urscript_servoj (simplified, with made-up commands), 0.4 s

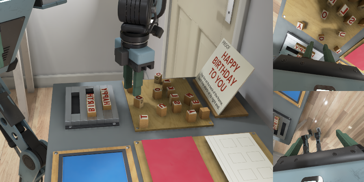R joints 144 49 -86 125 -66 98 -101, 387 -192 194, 0 0 -100, 0 -100 0, 110. L joints 128 34 -96 100 95 -87 135, 519 146 59, -1 0 -100, 93 -36 -1, 32. Torso joints 328. Base. Camera 963 -470 493, -50 71 -51, 81 59 4
right: servoj([2.5166, 0.8545, -1.4979, 2.1863, -1.1546, 1.7141, -1.7701])
right: rq_move(0)
left: servoj([2.2411, 0.5952, -1.6721, 1.7536, 1.6570, -1.5162, 2.3521])
left: rq_move(181)
set_torso([0.328])
set_base([0.000, 0.000, 0.0000])

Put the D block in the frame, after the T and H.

left: servoj([2.2229, 0.5942, -1.6729, 1.7019, 1.6406, -1.5111, 2.6117])
